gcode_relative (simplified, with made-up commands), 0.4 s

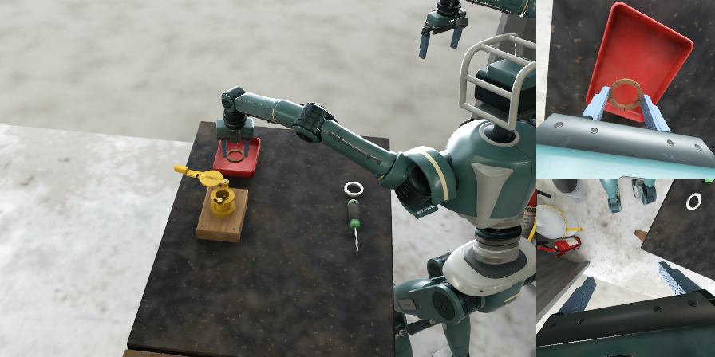R 402 -108 1215, 0 0 -100, 0 100 0, 110. L 571 490 915, 2 -1 -100, -44 -90 0, 56. Base. Camera -790 1152 2204, 64 -37 -68, -48 -88 2

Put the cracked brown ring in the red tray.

T2 G91 G1 X-4.8 Y1.6 Z-28.7 A0.0 B0.0 C0.0 S67.0
